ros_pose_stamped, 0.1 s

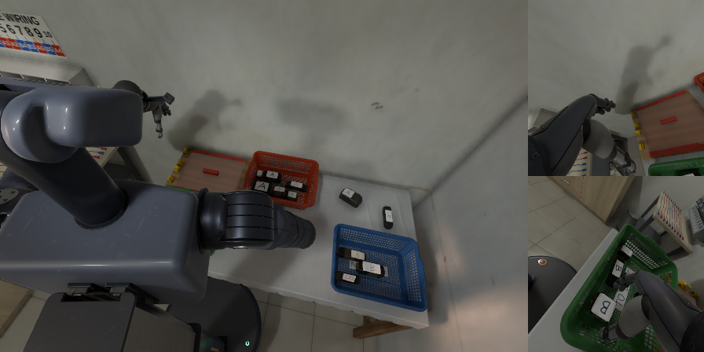R 248 -18 840, -6 -21 -98, 26 94 -21, 79, tips 15 0 125, 24 93 126, 7 93 126, -10 40 66, -21 39 60. L 541 93 1167, 0 0 -100, -100 0 0, 96, tips 15 12 123, 21 -106 124, 4 -106 125, -13 -107 122, -28 -104 102. Base. Camera -150 -250 1780, 60 -2 -80, -1 -100 2
right_pose: {position: {x: 0.2481, y: -0.0176, z: 0.8397}, orientation: {x: -0.135, y: -0.985, z: 0.106, w: 0.013}}
right_gripper: {position: 0.0785}
right_thumb: {thumb_x: 0.0146, thumb_y: -0.0001, thumb_z: 0.1245}
right_index: {index_x: 0.0236, index_y: 0.0934, index_z: 0.1256}
right_middle: {middle_x: 0.0065, middle_y: 0.0934, middle_z: 0.1256}
right_ring: {ring_x: -0.0098, ring_y: 0.0400, ring_z: 0.0657}
right_little: {little_x: -0.0214, little_y: 0.0387, little_z: 0.0599}
left_pose: {position: {x: 0.5415, y: 0.0934, z: 1.1674}, orientation: {x: -0.707, y: 0.707, z: 0.000, w: 0.000}}
left_gripper: {position: 0.0960}
left_thumb: {thumb_x: 0.0150, thumb_y: 0.0120, thumb_z: 0.1231}
left_index: {index_x: 0.0211, index_y: -0.1056, index_z: 0.1242}
left_middle: {middle_x: 0.0040, middle_y: -0.1062, middle_z: 0.1253}
left_ring: {ring_x: -0.0126, ring_y: -0.1069, ring_z: 0.1215}
left_little: {little_x: -0.0281, little_y: -0.1044, little_z: 0.1022}
base: {forward: 0.0000, left: 0.0000, turn_left: 0.000}

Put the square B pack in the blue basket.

right_pose: {position: {x: 0.2481, y: -0.0167, z: 0.8342}, orientation: {x: -0.137, y: -0.985, z: 0.106, w: 0.014}}
right_thumb: {thumb_x: 0.0146, thumb_y: -0.0005, thumb_z: 0.1244}
right_index: {index_x: 0.0233, index_y: 0.0935, index_z: 0.1254}
right_middle: {middle_x: 0.0065, middle_y: 0.0940, middle_z: 0.1253}
right_ring: {ring_x: -0.0099, ring_y: 0.0399, ring_z: 0.0656}
right_little: {little_x: -0.0210, little_y: 0.0392, little_z: 0.0595}
left_pose: {position: {x: 0.5414, y: 0.0935, z: 1.1674}, orientation: {x: -0.707, y: 0.707, z: 0.000, w: 0.000}}
base: {forward: 0.0002, left: -0.0001, turn_left: 0.000}
